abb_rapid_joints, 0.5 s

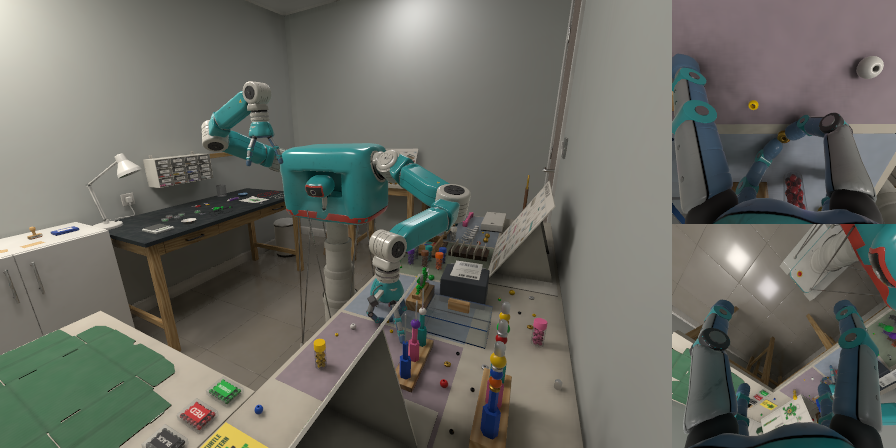R joints 107 36 -50 96 115 -114 2, 349 -60 398, 0 0 -100, 0 100 0, 126, tips 0 -73 123, 72 0 123, 0 72 123, -72 0 123. L joints 44 66 -49 83 -104 81 -21, 483 447 1, 1 -1 -100, 72 -69 1, 10, tips 0 11 111, 96 0 109, 0 -12 112, -94 0 111. Torso joints 425. Base. Camera 1150 732 496, -80 -52 -29, -53 85 -5
T_ROB_R: MoveAbsJ [107.3,36.1,-49.9,96.2,114.7,-113.8,2.5], vmax, fine, tool0;
T_ROB_R: g_MoveTo 126.1;
T_ROB_R: Set_thumb [0.0,-72.6,123.2];
T_ROB_R: Set_index [72.4,0.0,123.3];
T_ROB_R: Set_middle [0.0,72.4,123.3];
T_ROB_R: Set_ring [-72.4,0.0,123.3];
T_ROB_L: MoveAbsJ [44.1,65.5,-48.8,83.1,-103.6,80.5,-20.9], vmax, fine, tool0;
T_ROB_L: g_MoveTo 9.9;
T_ROB_L: Set_thumb [0.0,11.4,111.4];
T_ROB_L: Set_index [96.0,0.0,108.7];
T_ROB_L: Set_middle [0.0,-11.9,111.5];
T_ROB_L: Set_ring [-93.8,0.0,110.7];
Set_torso [424.5];
Set_base [0.0,0.0,0.0];

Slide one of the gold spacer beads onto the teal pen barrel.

T_ROB_L: g_MoveTo 0.0;
T_ROB_L: Set_thumb [0.0,8.2,108.6];
T_ROB_L: Set_index [89.6,0.0,114.1];
T_ROB_L: Set_middle [0.0,-5.9,107.8];
T_ROB_L: Set_ring [-88.6,0.0,114.8];
Set_base [-0.1,0.0,0.0];
